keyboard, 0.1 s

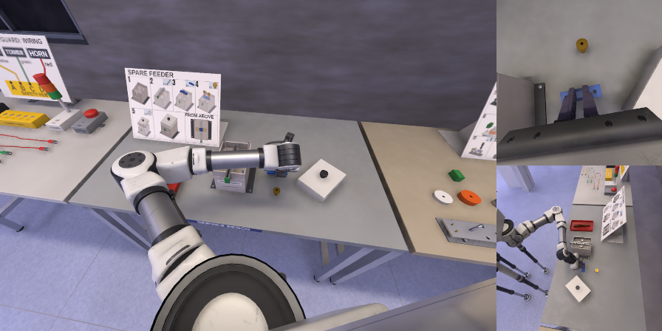R 113 537 457, 4 84 54, 100 0 -7, 13. Base. Camera 582, 0 75 66, 100 0 0

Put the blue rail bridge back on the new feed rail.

> a5 r22 x6
